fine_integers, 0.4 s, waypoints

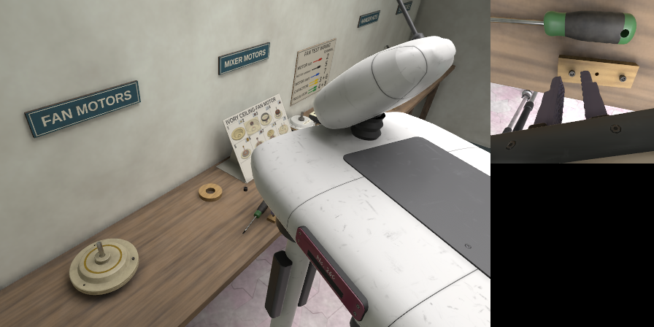R 584 -110 53, 0 0 -100, 78 -63 0, 22. Base. Camera -200 433 919, 73 -38 -57, -43 -90 5
58375,-11040,5299,-28327,-13527,32,2182,0,0,0

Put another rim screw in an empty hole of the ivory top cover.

58412,-10951,3000,-28334,-13519,6,2182,3,0,0
